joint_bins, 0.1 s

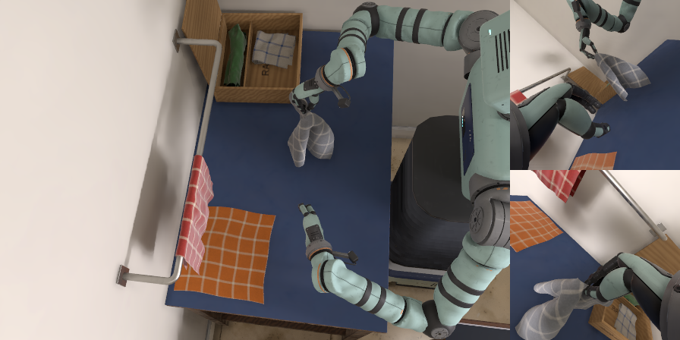R joints 71 38 -38 117 96 -136 121, 498 -69 249, -1 8 -100, 100 0 -1, 0, tips 11 31 105, 19 42 105, 3 44 106. L joints 17 38 1 109 114 -74 -29, 469 194 132, 24 -52 -82, -36 74 -57, 30, tips 13 -18 104, 18 -61 105, 3 -61 105. Torso joints 226. Base. Camera 453 565 1364, 13 -37 -92, -99 -12 -9

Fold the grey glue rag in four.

128 128 128 128 128 128 128 0 128 128 128 128 128 128 128 128 128 128 128 128 128 128 128 128 94 128 128 128 128 128 128 128 128 128 128 128 128 128
